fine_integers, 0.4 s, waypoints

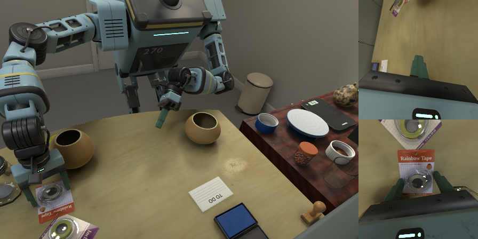R 593 -574 20, 20 4 -98, 20 -98 0, 78. L 484 -188 62, 50 -62 -61, -72 9 -69, 0. Camera 1047 -499 642, -62 44 -64, 48 87 13
59291,-57441,2012,-30929,-3155,-3129,7760,48406,-18836,6177,-15577,22710,-13598,0

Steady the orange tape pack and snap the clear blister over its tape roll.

59627,-56261,6785,-30930,-3151,-3137,7760,48406,-18824,6150,-15576,22708,-13601,0
